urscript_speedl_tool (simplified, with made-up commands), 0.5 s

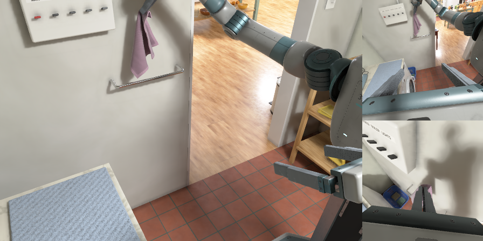R -158 365 1296, -58 75 33, 49 1 87, 4. L 265 431 449, -37 51 78, 91 3 42, 128. Camera 1763, 0 59 81, 100 0 0

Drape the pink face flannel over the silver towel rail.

right: speedl(in_tool([0.041, 0.080, 0.055, -0.03, 0.00, 0.03]), a=5)
right: rq_move(255)
left: speedl(in_tool([0.000, 0.000, 0.000, 0.00, 0.00, 0.00]), a=5)
left: rq_move(0)
